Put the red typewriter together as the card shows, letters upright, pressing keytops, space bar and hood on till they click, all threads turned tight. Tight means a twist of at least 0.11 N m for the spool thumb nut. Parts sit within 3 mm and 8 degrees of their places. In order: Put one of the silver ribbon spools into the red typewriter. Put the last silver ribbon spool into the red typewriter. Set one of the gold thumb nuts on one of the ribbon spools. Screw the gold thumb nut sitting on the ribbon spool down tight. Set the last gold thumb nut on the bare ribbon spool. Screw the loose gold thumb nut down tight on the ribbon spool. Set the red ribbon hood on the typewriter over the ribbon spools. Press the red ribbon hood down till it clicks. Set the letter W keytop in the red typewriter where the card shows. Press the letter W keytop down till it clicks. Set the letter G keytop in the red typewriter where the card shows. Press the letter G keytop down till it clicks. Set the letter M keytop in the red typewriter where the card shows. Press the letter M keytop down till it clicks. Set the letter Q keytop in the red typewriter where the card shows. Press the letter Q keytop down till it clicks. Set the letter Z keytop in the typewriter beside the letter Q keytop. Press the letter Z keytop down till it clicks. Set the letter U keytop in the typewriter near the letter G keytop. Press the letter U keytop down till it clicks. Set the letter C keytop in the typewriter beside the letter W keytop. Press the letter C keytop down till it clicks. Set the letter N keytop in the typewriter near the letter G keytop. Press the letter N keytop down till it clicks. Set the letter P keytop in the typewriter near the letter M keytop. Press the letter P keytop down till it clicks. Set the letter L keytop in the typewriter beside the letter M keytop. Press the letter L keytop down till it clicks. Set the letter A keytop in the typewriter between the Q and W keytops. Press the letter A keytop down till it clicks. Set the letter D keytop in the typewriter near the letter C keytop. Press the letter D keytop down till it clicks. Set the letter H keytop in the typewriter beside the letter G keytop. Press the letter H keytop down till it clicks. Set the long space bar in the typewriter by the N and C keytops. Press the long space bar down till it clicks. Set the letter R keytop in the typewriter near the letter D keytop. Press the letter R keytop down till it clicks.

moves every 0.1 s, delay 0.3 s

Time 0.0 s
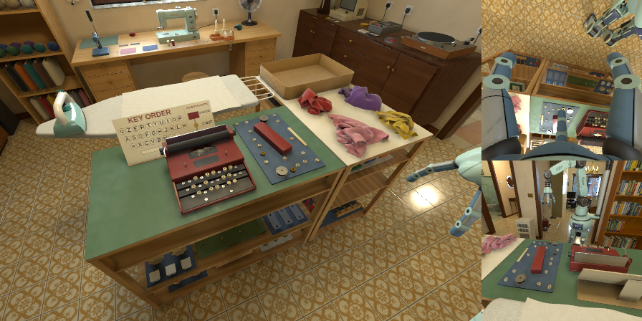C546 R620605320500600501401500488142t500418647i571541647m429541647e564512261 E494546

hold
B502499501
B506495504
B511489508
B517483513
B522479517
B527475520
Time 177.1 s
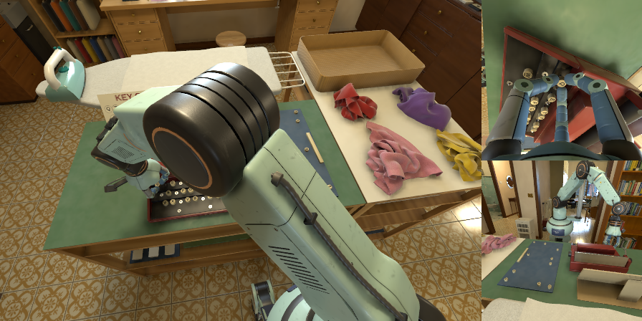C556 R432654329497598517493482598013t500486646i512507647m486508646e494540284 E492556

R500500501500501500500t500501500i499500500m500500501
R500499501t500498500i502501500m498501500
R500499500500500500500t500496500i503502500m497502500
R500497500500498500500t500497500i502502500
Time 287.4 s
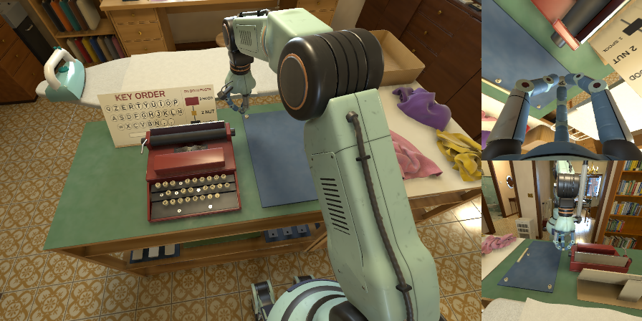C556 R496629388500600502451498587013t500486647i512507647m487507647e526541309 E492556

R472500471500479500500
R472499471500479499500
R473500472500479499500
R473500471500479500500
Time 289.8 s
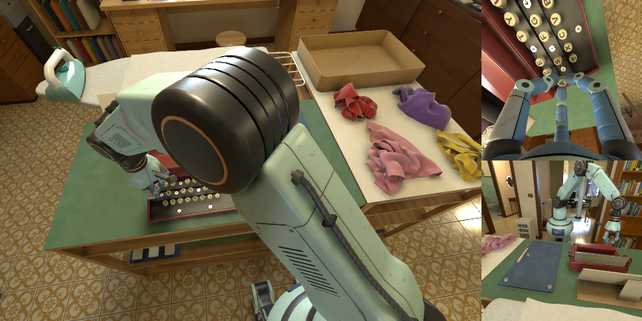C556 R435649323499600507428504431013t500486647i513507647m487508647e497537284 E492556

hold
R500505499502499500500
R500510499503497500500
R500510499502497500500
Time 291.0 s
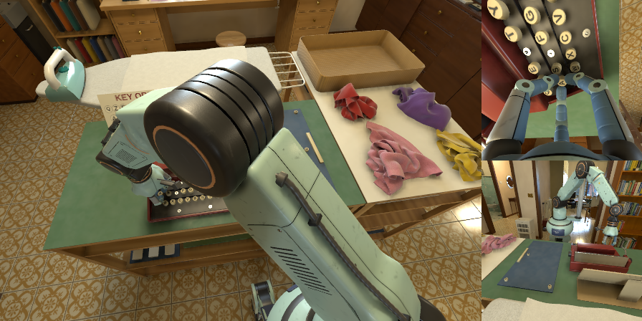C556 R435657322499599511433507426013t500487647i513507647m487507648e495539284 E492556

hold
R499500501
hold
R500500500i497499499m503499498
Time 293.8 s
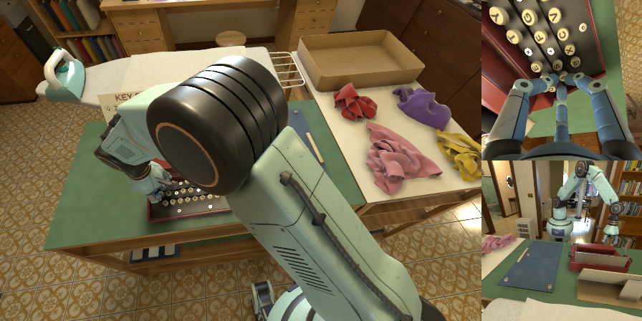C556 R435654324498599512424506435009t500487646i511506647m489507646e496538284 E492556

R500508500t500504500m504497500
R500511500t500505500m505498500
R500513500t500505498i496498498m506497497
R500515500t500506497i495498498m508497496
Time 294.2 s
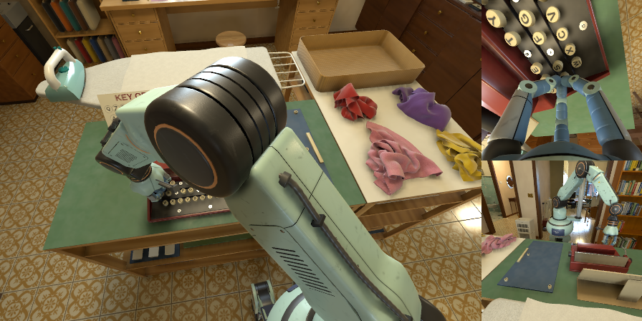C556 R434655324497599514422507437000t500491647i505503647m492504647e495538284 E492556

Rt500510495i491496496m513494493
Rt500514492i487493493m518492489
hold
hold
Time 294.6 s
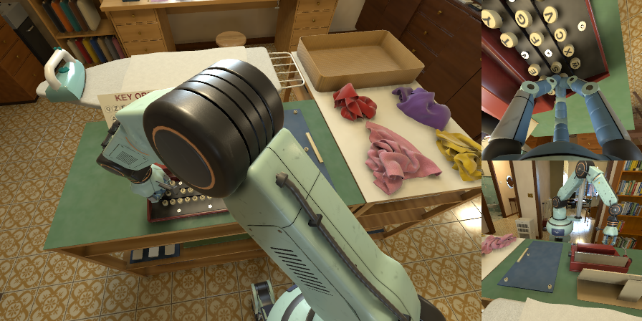C556 R434657324497599514422507437000t500490648i503501644m491503648e494539284 E492556

R501507502t500512494i489495495m515494491
R501500502499501499500t500503497i499500499m505500495
R501485502500503500500t500492499i510506501m494506498
R502468503500505501500t500489499i514508501m491507499
R507452506500507501500
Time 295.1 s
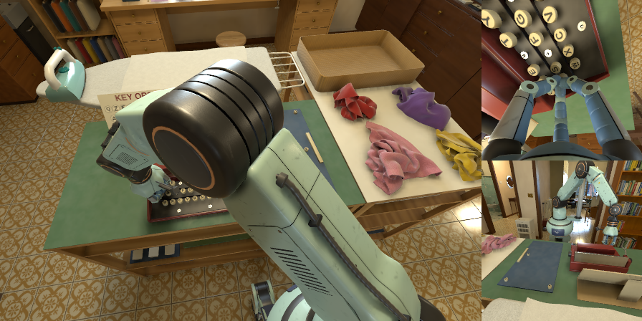C556 R434656323497599514422507438000t500491647i503502645m492502647e495539284 E492556

R513445510500509501500
R521447518499510501500i503502501
R528452525499510501500
R536460534500510501500
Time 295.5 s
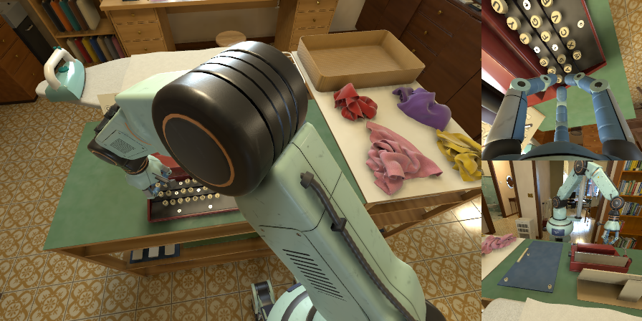C556 R437640326497599514417506445020t500481646i515509646m484509646e503529280 E492556

R541471538500510501500
R543482543499510501500
R543489547500510501500
R542496548500510501500
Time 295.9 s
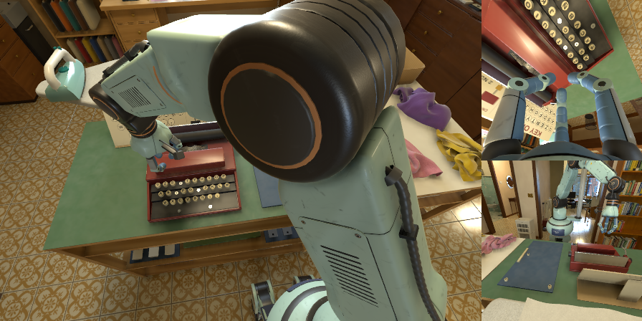C556 R450621338497599514409503458023t500480646i517510647m483510646e516522281 E492556

R541499550500510501500
R539500552500510501500
R537500553500510501500
R535501554500510501500
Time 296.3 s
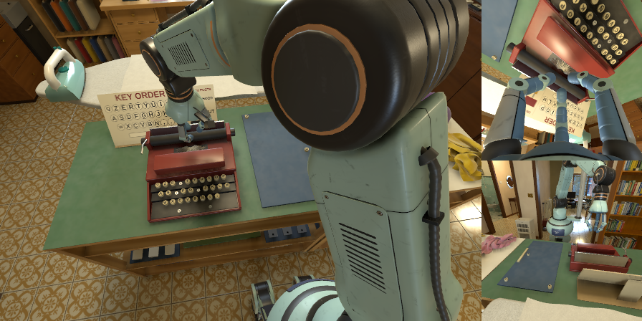C556 R469616359497599513404501472023t500480646i517510647m483510646e522524289 E492556

R534502555501510501500
R533504555501509501500
R532508555501510501500
R530516554500510502500
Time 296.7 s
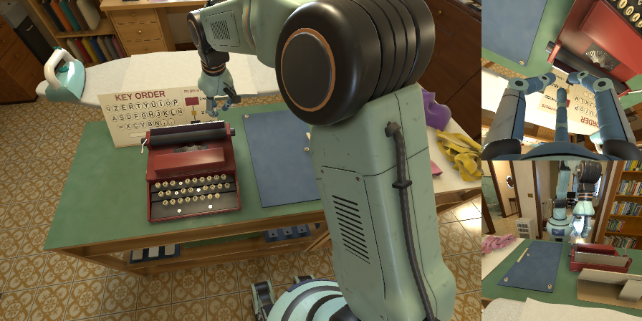C556 R485616382497599513401498487023t500480646i517510647m483510646e526533302 E492556

R527524552500510502500
R524537545501510501500
R518548535501510501500
R510556521501508501500
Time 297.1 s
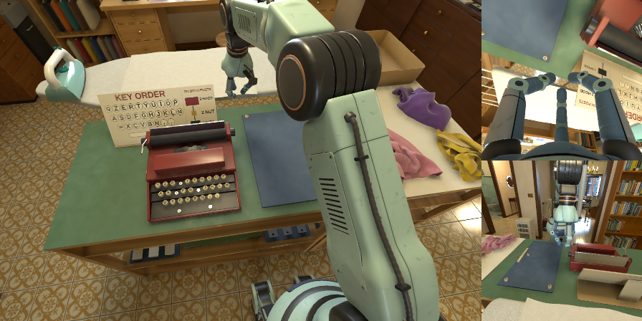C556 R498621406496599513400496502023t500480646i517510647m483510646e529555319 E492556

R504558509501506501500
R501550503
R500542501
R499527500501501500500
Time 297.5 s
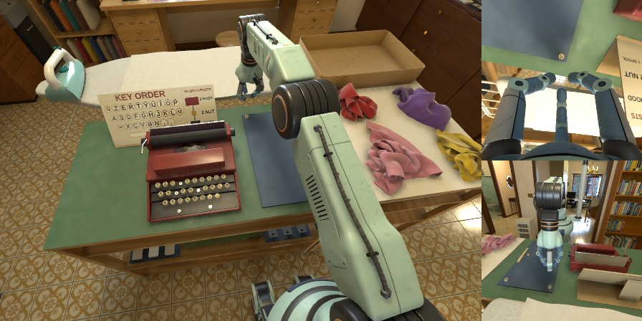C556 R505643419496599513401494515023t500480646i517510647m483510646e530576327 E492556

R499516500
R500507500
R500502500
hold
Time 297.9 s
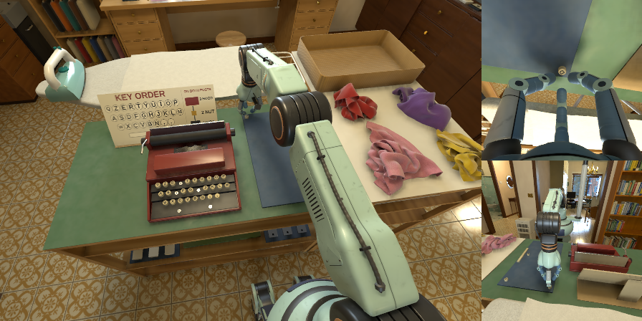C556 R505659419496599514402494518023t500480646i517510647m483510646e529581328 E492556

hold
R500505500499500500500
R500510501
R500512501499500500500
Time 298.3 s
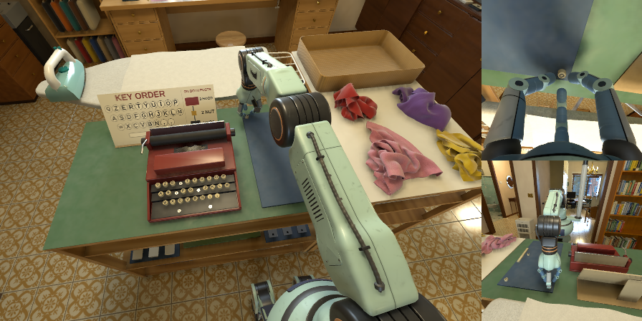C556 R505660420496599514402494518023t500480646i517510647m483510646e529581328 E492556

R500510501
R500508501499500500500
R500506500
R500504500
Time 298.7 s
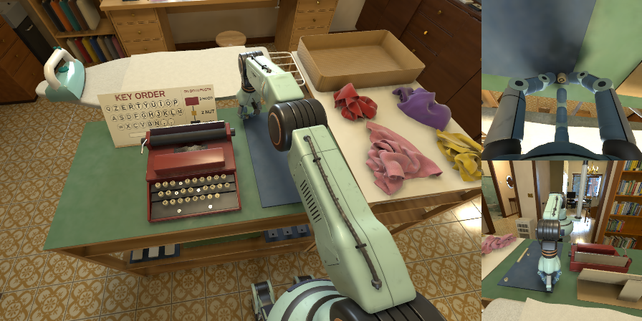C556 R505665420496599513402494518023t500480646i517510647m483510646e529587329 E492556

hold
hold
hold
R500500500500499499500t500504500i496497500m504498500
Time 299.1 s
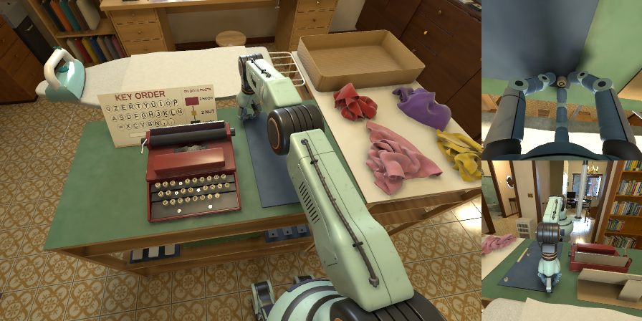C556 R505666420496599512402494518023t500480646i517510647m483510646e529590330 E492556

hold
R499500500500500500500i496497500
R499500500500501501500t500504501i495498500m504498500
R500500500i495498500m504498500
R501500500500500500500t500500499i499499499m501500500
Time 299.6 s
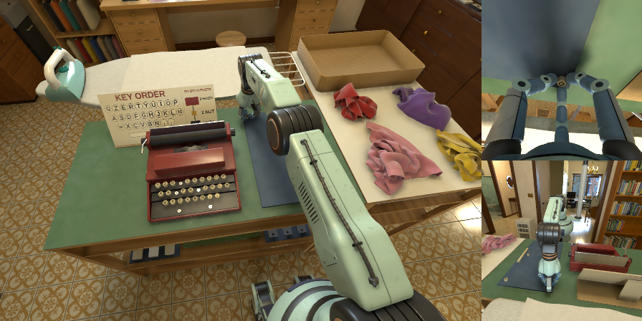C556 R505666420497599512402495517016t500484646i514508647m486508646e529591330 E492556

Rt500500498i498498498m502499498
hold
Rt500501500i498499499
hold
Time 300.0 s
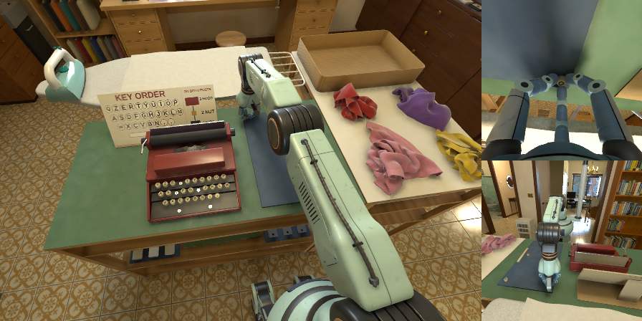C556 R505666420497599512402495518014t500484646i512507647m487508647e529590330 E492556

Rm501499500
R500499499
R500499497
R501500494
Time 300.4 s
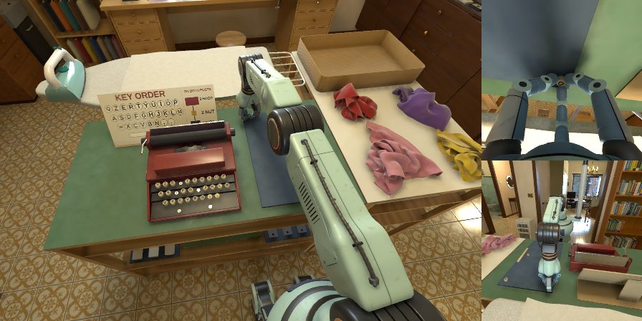C556 R505666420497599512402495518014t500484647i512506647m487507646e529590330 E492556

R503500490m502499499
R503499488
R503499487
R503500488
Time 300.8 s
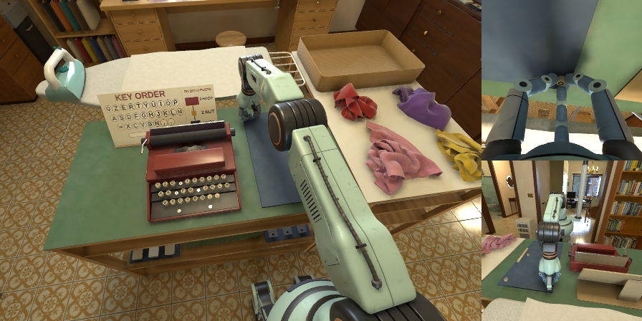C556 R506666417497599512402495518014t500484647i512507647m487507647e530582329 E492556

R503500490t500502499
R502500492
R501500494
hold
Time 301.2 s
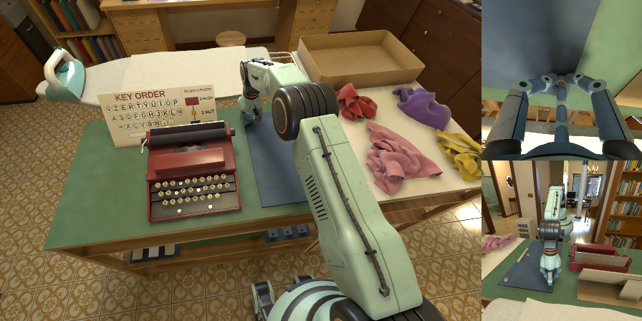C556 R507666412497599512402494518014t500484647i512507647m487507646e530573327 E492556

hold
hold
Rt500501500i499500500m501499500
Rt500499500i500499500m501500500
Rt500498500i502501500m498501500
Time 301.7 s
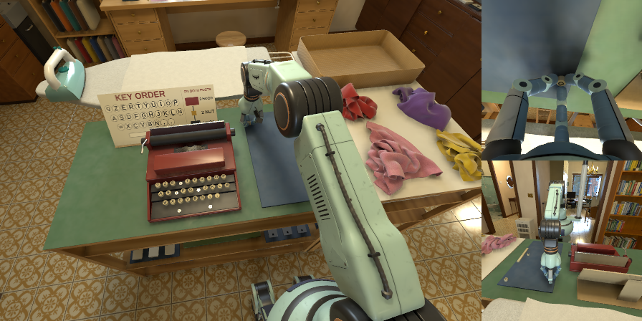C556 R507666411497599512402495518013t500485646i512507647m487507646e530571326 E492556

Rt500496500i504502500m496502500
R500498501497500499500
R500497502494500498500i503502500
R500497503492500498500m499501500
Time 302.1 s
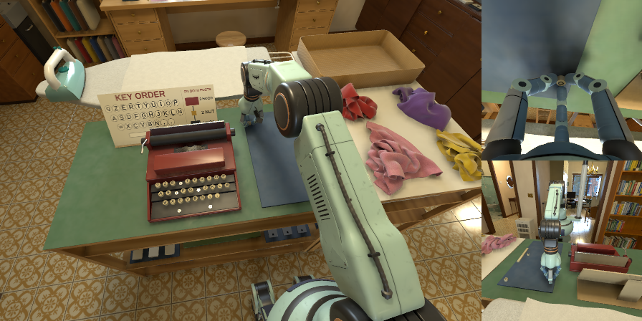C556 R507666411497599512402495518017t500482646i514507647m485508647e530571326 E492556

R500497502492500498500i501501500
hold
hold
hold
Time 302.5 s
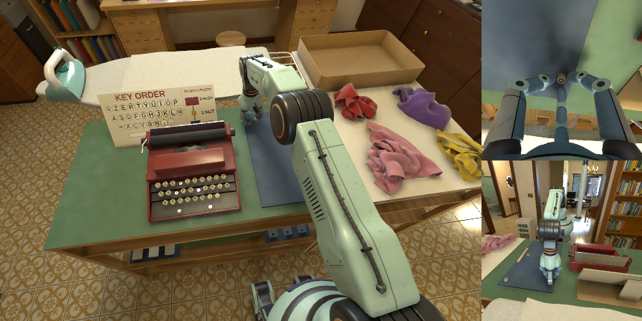C556 R507665411500600501402499518023t500480646i517509647m483510647e529583329 E492556

R500501500
R500503500
R500503500
R500503500
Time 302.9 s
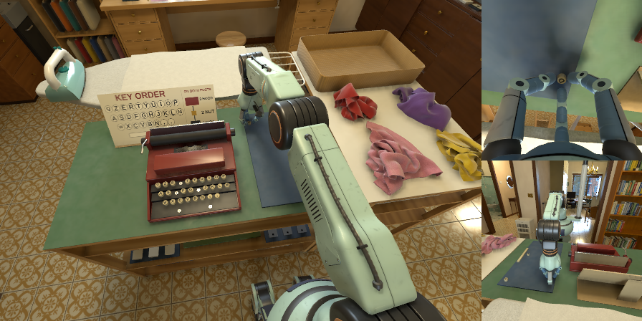C556 R507665411500600500402500518023t500480646i517510647m483510647e529584329 E492556

R500502500
R500502499
hold
hold
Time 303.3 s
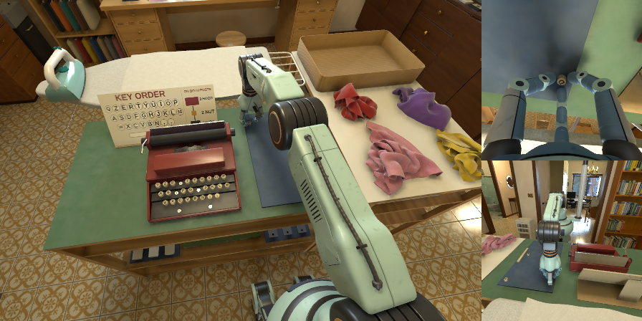C556 R507666411500600500402500518023t500480646i517510647m483510647e529585329 E492556

hold
Rt500505500i495498500m505497500
hold
Rt500505500i495497500m505497500
R500500500500501500500t500505500i495497500m505497500
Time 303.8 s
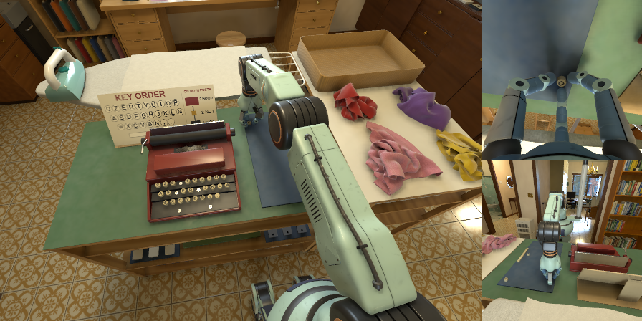C556 R507666411500600500402500518021t500481647i516509647m484509647e529584329 E492556

Rt500501500i498499499m502499499
Rt500501499i497498498m503498498
hold
hold
